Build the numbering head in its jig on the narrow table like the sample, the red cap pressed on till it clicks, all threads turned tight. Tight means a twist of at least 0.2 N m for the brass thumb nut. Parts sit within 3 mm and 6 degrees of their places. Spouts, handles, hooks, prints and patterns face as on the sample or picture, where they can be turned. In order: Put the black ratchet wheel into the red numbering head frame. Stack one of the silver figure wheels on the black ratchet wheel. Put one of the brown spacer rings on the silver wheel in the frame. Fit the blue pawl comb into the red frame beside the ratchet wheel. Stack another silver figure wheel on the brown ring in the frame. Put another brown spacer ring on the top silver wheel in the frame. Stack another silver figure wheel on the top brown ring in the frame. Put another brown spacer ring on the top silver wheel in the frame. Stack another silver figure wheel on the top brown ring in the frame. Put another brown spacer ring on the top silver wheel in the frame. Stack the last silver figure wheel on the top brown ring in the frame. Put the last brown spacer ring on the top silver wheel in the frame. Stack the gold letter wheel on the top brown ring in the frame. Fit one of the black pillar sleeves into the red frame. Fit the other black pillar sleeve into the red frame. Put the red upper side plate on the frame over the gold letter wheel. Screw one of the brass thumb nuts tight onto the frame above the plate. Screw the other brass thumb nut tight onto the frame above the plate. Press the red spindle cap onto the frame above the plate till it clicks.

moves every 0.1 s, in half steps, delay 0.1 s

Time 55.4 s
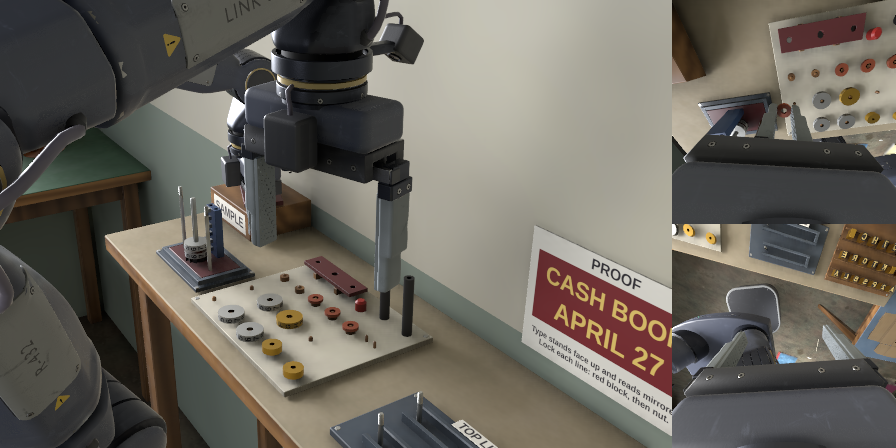C524 R496569389500600500579500438110e452527326 L467620519501600500537500407020e399537484

L421450545500478500500
L424464542500482500500
L430478538500484500500
L447494528500488500500
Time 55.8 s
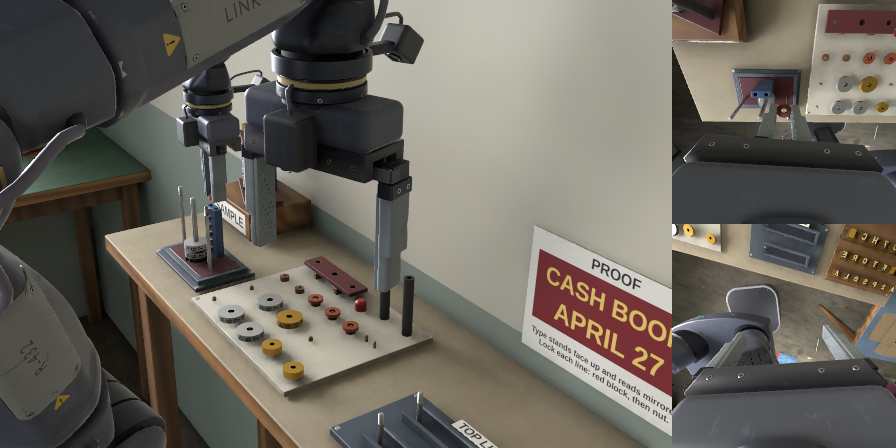C524 R496569389500600500579500438110e452527326 L451611529501600500551499414020e388533483

L467502517500492500500
L486508507
L495510502
hold
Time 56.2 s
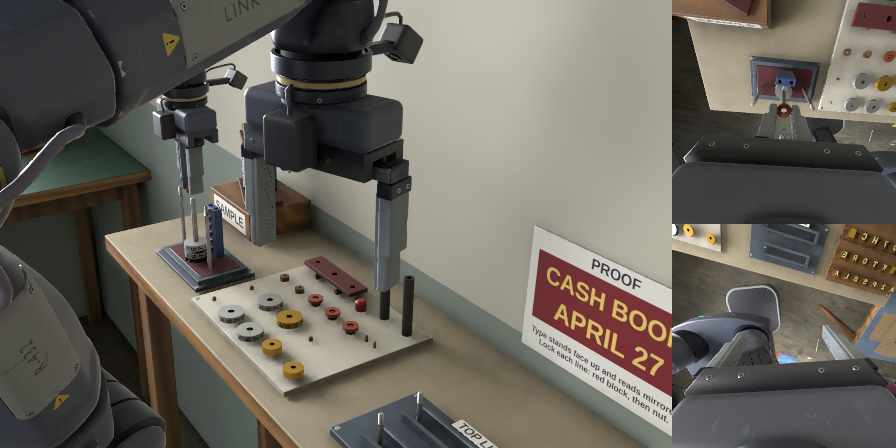C524 R496569389500600500579500438110e452527326 L445612532501600500555499416020e386533484

hold
hold
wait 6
L501500498
hold
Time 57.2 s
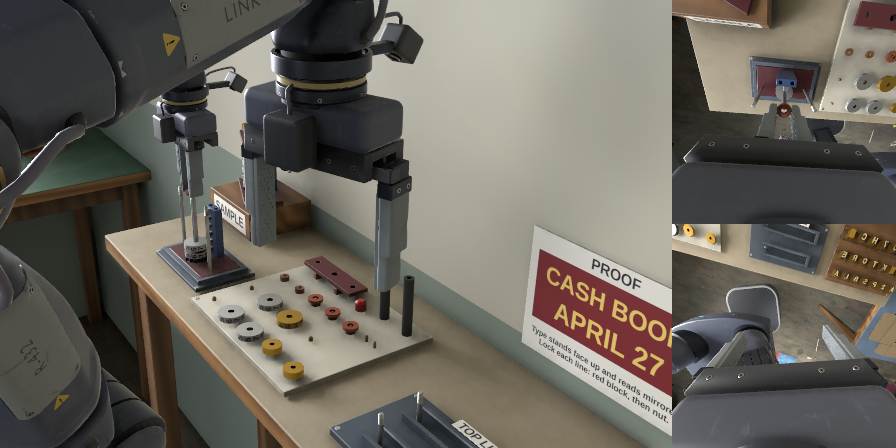C524 R496569389500600500579500438110e452527326 L445613532501600500555499416020e386533484

hold
hold
L496506498
L496512498
L496522498
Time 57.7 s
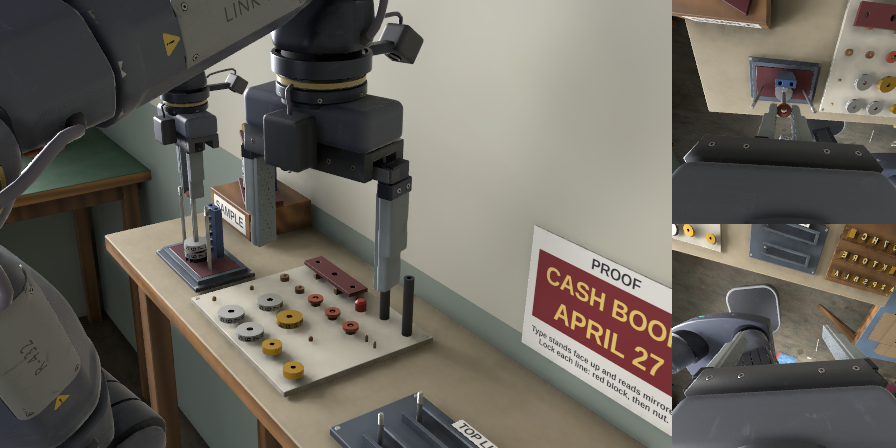C524 R496569389500600500579500438110e452527326 L445614532501600500555499416020e386533484

L499532497
L499550497
L498562499
L498558499
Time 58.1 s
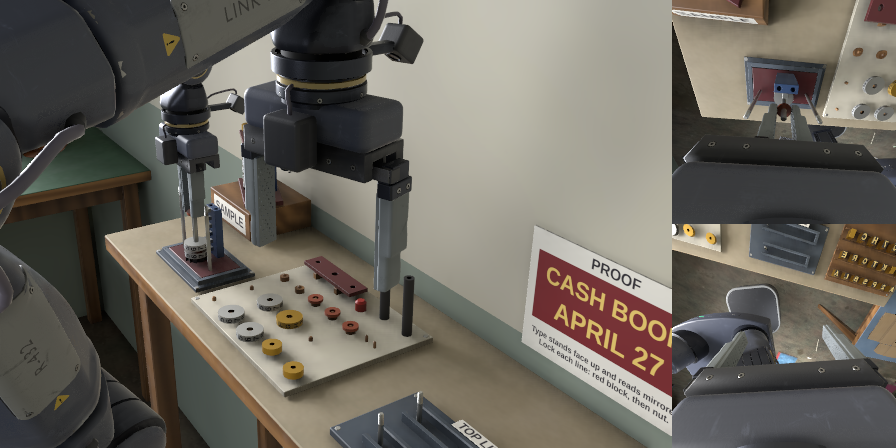C524 R496569389500600500579500438110e452527326 L445624532501600500555499416020e388536487

L498548499
L498530499
L499518497
hold
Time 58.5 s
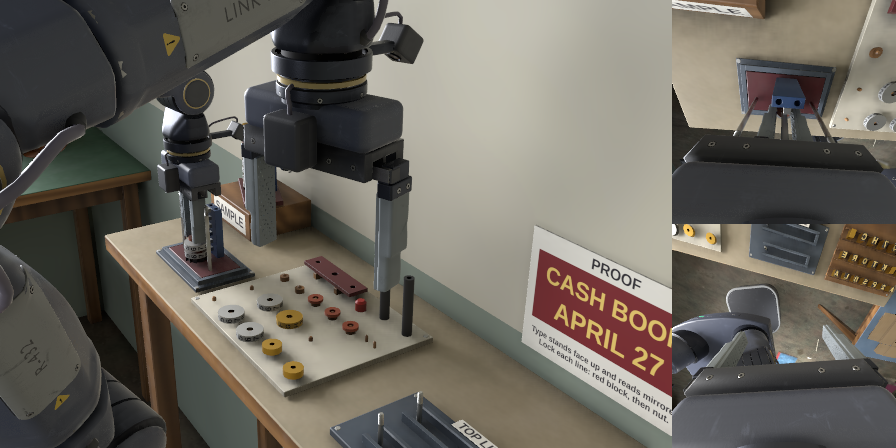C524 R496569389500600500579500438110e452527326 L445632532501600500555499416020e390538489

hold
L498498499
hold
L498498499500500500525
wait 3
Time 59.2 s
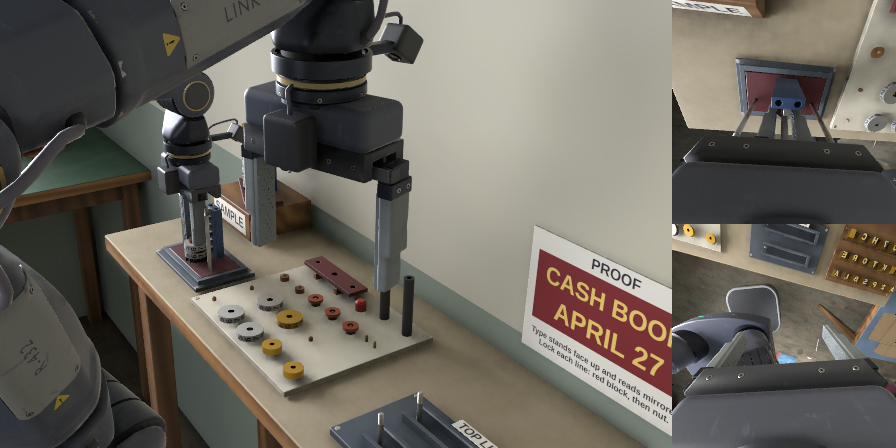C524 R496569389500600500579500438110e452527326 L445632532501600500555499416026e390538489

hold
hold
L497498497
L490496494
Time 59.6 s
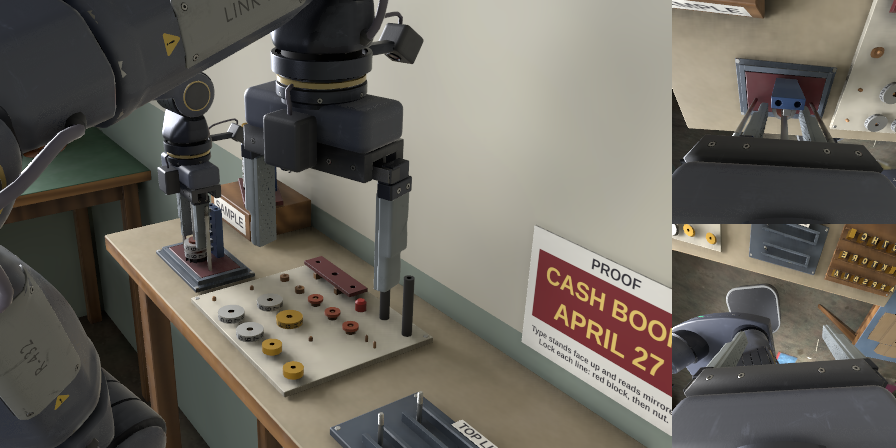C524 R496569389500600500579500438110e452527326 L445632532501600500555499416045e390538489

L480492485
L468488472
L465488458
L490492444
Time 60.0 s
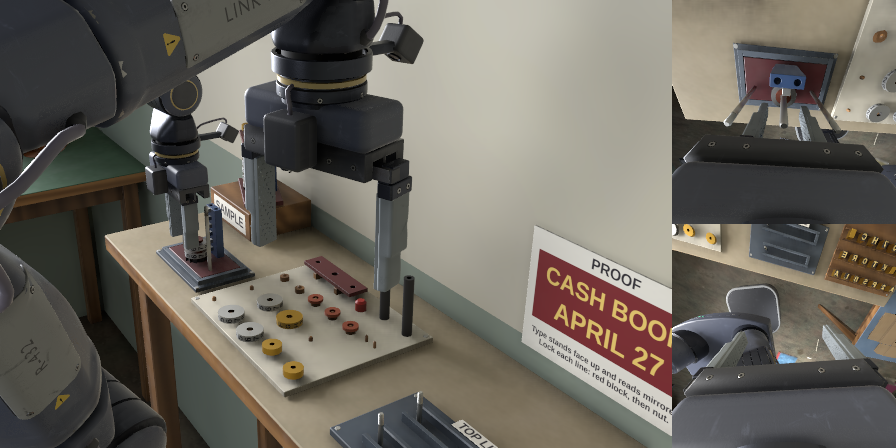C524 R496569389500600500579500438110e452527326 L439630526501600500555499416045e385533485

L522500436
L545506428e521496487
L553510422
L556510421
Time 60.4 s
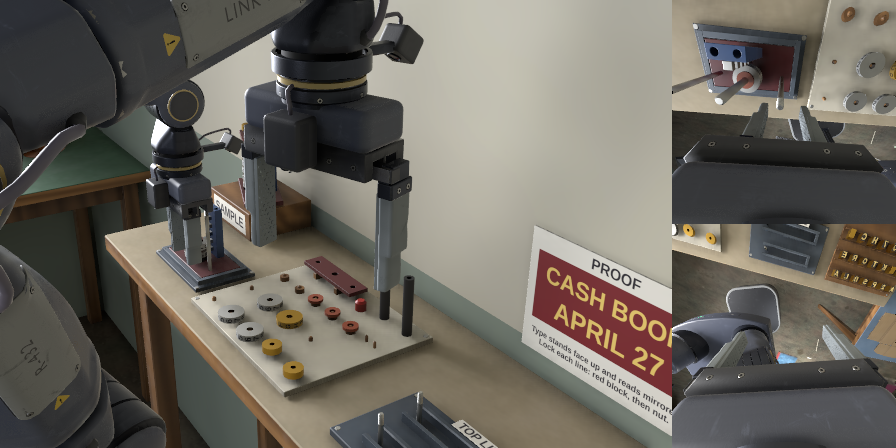C524 R496569389500600500579500438110e452527326 L447631512501600500555500416045e388531481

L557508420
L556510421500500500500
L551514428
L540514445
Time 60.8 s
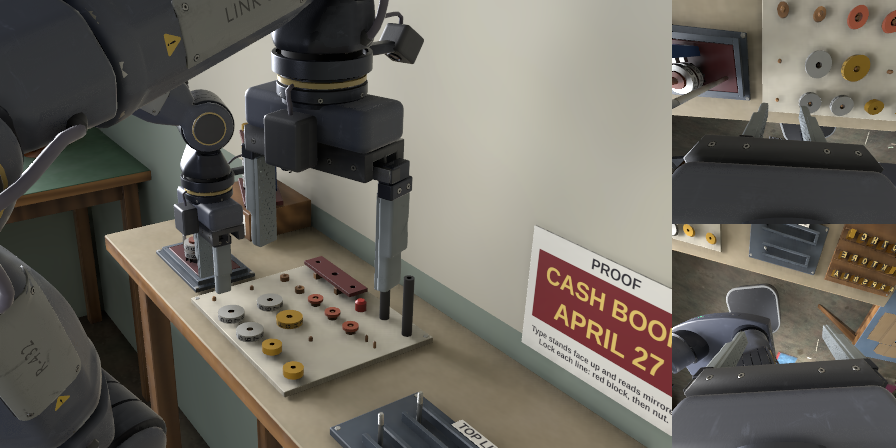C524 R496569389500600500579500438110e452527327 L459634496500600500555500416045e397531477

L527514461
L510514480
L500512494
hold
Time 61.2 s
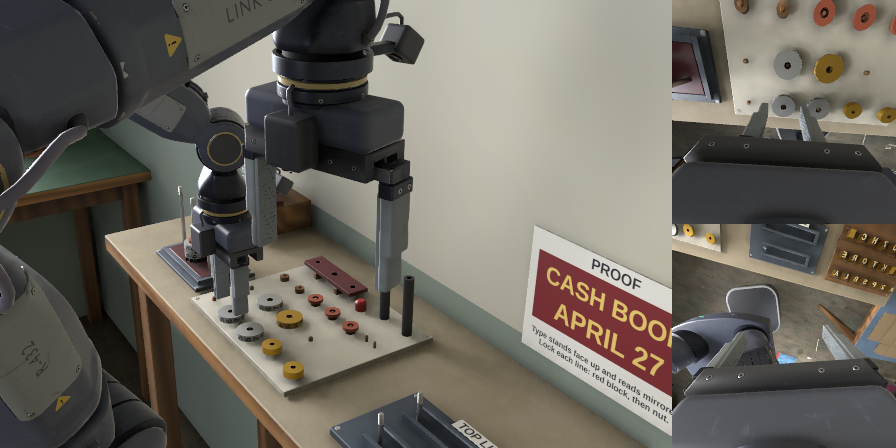C524 R496570389500600500579500438110e452527326 L463637490500600500555500416045e401533476

L497502501
hold
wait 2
L498506499
L498514499
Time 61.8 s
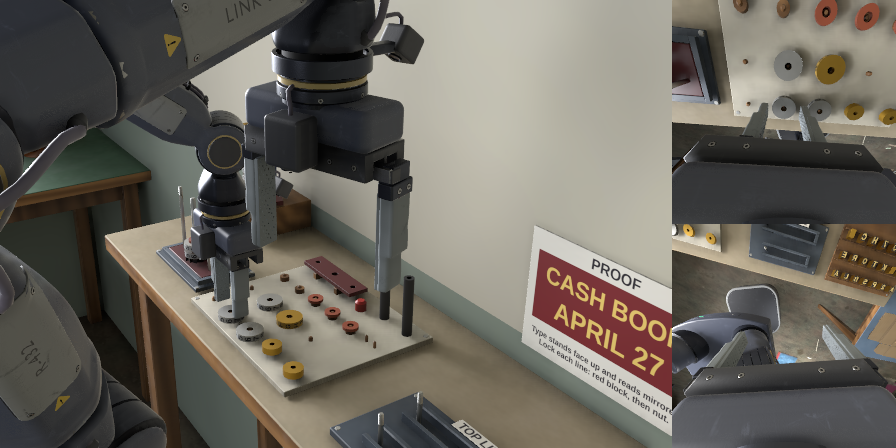C524 R496569389500600500579500438110e452527326 L463638491500600500555500416045e402533476

L496516498
L498510499
L498504499
hold
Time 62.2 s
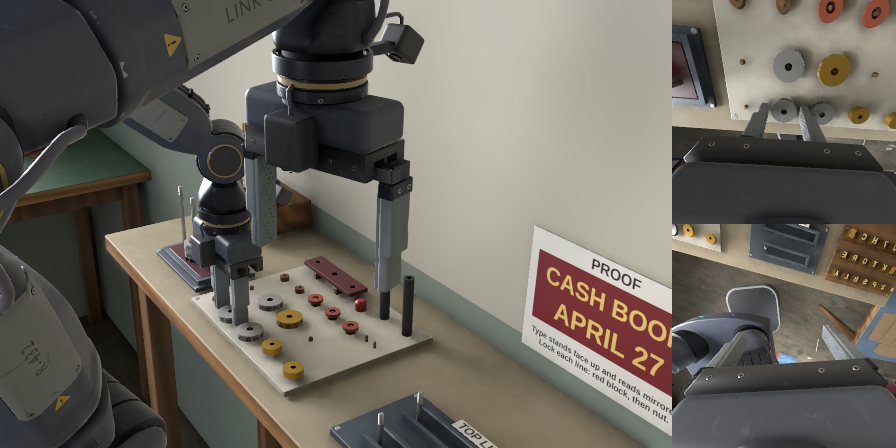C524 R496570389500600500579500438110e452527326 L463641490500600500555500416045e403534477

hold
L498498499500500500460
L498498499500500500460
L498498499500500500460
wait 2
L498500499500500500490
